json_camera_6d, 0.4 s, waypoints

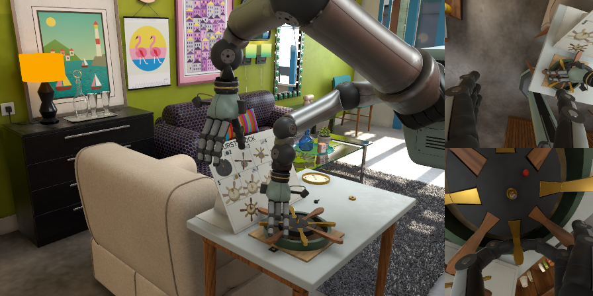R 165 248 1254, -11 99 13, 2 13 -99, 9, tips 0 -17 129, 23 91 138, 0 10 131, -23 91 138. L 9 7 977, -1 96 29, 56 -23 79, 126, tips 0 76 145, 23 -74 147, 0 -74 147, -23 -74 147. Base. Camera 640, 1 -96 -29
{"right": {"position": [0.165, 0.248, 1.254], "rotation": [0.993, 0.111, 0.030, 0.016, 0.128, -0.992], "gripper": 0.009, "thumb": [0.000, -0.017, 0.129], "index": [0.023, 0.091, 0.138], "middle": [0.000, 0.010, 0.131], "ring": [-0.023, 0.091, 0.138]}, "left": {"position": [0.009, 0.007, 0.977], "rotation": [-0.827, -0.166, 0.538, 0.563, -0.234, 0.793], "gripper": 0.126, "thumb": [0.000, 0.076, 0.145], "index": [0.023, -0.074, 0.147], "middle": [0.000, -0.074, 0.147], "ring": [-0.023, -0.074, 0.147]}, "base": [0.000, 0.000, 0.000]}

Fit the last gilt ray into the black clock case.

{"right": {"position": [0.165, 0.248, 1.254], "rotation": [0.993, 0.111, 0.030, 0.016, 0.128, -0.992], "gripper": 0.005, "thumb": [0.000, -0.016, 0.128], "index": [0.023, 0.092, 0.138], "middle": [0.000, 0.009, 0.131], "ring": [-0.023, 0.091, 0.138]}, "left": {"position": [0.009, 0.007, 0.977], "rotation": [-0.827, -0.165, 0.538, 0.563, -0.233, 0.793], "gripper": 0.126, "thumb": [0.000, 0.076, 0.145], "index": [0.023, -0.074, 0.147], "middle": [0.000, -0.074, 0.147], "ring": [-0.023, -0.074, 0.147]}, "base": [0.000, 0.001, -0.001]}
